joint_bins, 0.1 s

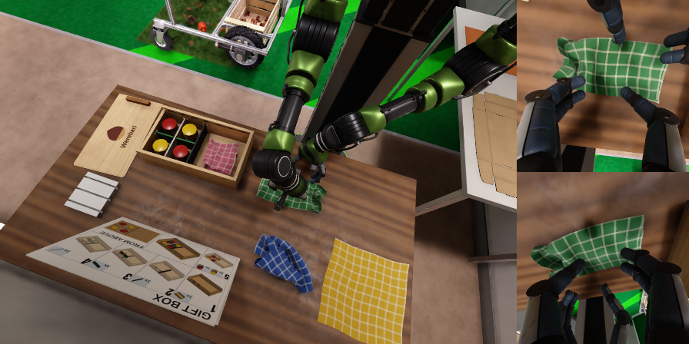R joints -1 11 66 38 -85 95, 476 -148 88, -22 -3 -97, -10 -99 5, 50, tips 0 -34 145, 12 33 147, -12 33 146. L joints -47 0 79 19 -42 124, 401 -105 89, 29 6 -96, 6 -100 -4, 50, tips 0 34 145, 12 -33 147, -12 -33 147. Torso joints 843. Base. Camera 776 -191 813, -41 -8 -91, -34 94 7

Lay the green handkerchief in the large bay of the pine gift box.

126 130 125 127 127 126 101 128 128 128 128 128 128 128 128 128 128 129 127 129 127 127 101 128 128 128 128 128 128 128 128 128 128 128 128 128
